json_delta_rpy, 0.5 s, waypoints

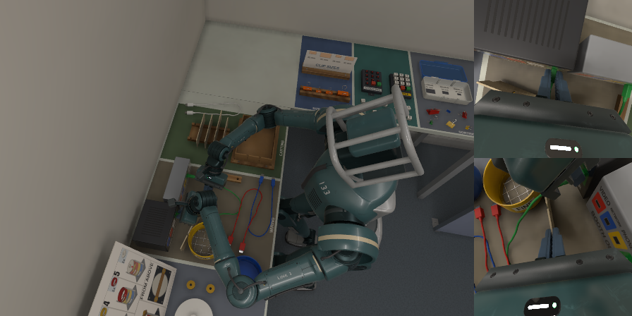R 498 32 53, 14 57 -81, 97 -24 0, 2. L 579 113 60, 49 -1 -87, -3 -100 0, 10. Base. Camera 354 507 1221, 4 -50 -87, -99 -15 4

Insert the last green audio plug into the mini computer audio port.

{"right": {"position": {"x": 1.5, "y": 0.1, "z": -1.3}, "grip": 0.00}, "left": {"position": {"x": -2.5, "y": 0.8, "z": 0.7}, "rotation": {"roll": -0.3, "pitch": -1.8, "yaw": 0.2}, "grip": 0.00}, "base": {"forward": 0.6, "left": -0.1, "turn_left": -0.1}}
